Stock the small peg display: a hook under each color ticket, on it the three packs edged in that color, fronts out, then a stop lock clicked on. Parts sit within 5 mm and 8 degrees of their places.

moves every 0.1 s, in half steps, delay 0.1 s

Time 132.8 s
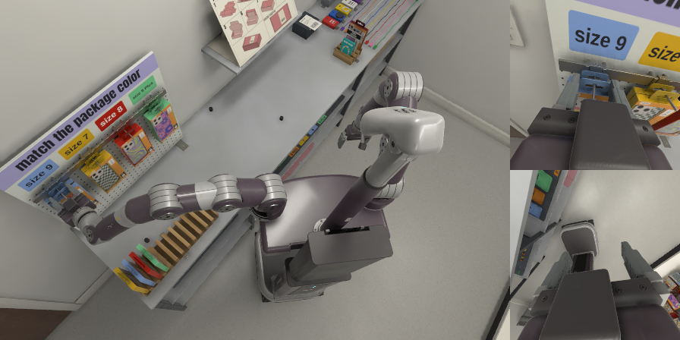C566 R614806417500600500599500512094e613683394 L344759338423518562562499578055e446712316

hold
hold
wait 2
L504498499500500500519
hold
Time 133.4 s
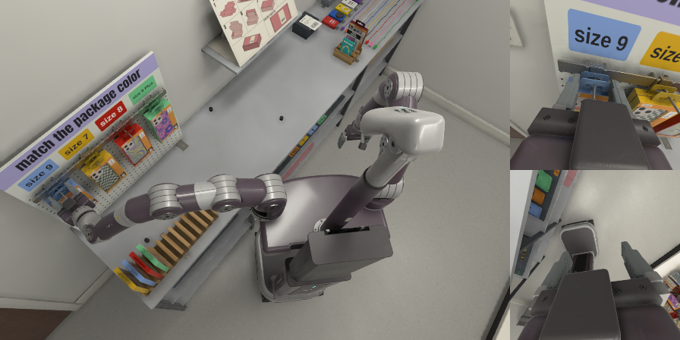C566 R614806417500600500599500512094e613683394 L343760338423518561562499578055e446713316

hold
hold
L511496493
L524492481
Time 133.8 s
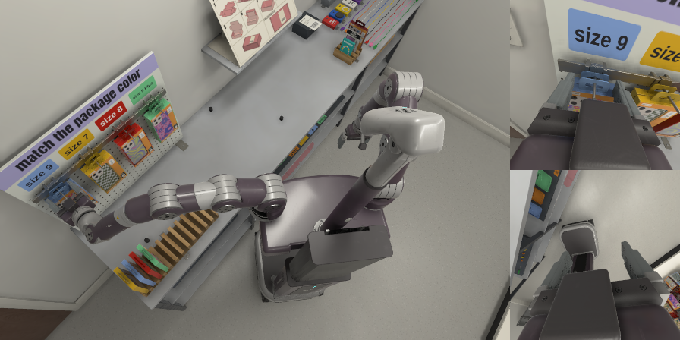C566 R614806417500600500599500512094e613683394 L343760338423518561562499578074e446713316

L544492465502496499500
L568500453504490499500
L578520450510474499500
L576548459515454500500
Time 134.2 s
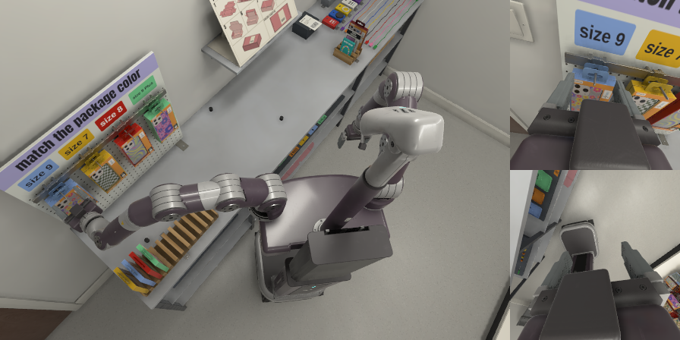C566 R614806417500600500599500512094e613683394 L352759331421517559559497581074e450705313

L574570467512440499500
Re499500498 L575578471509436495500e500500539
L580576472507434494500
L587572468502432493500
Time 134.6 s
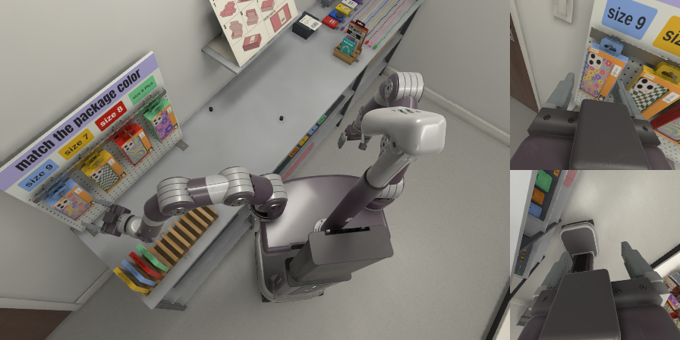C566 R614806417500600500599500511094e613683394 L369772324404514524523489597074e454702317

L595570468496430493500
L599566467492430492500
L605564465490432492500
L606564463490432494500
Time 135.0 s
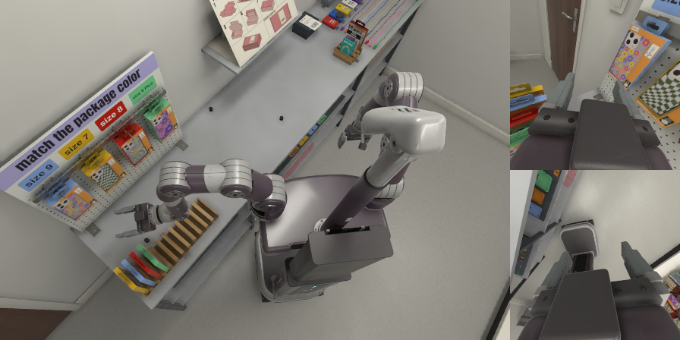C566 R614806417500600500599500512094e613683394 L388787317405519474472491596074e452707332

L600566456490434494500
L588568449491440496500
L561560450493452498500
L528546457496472499500
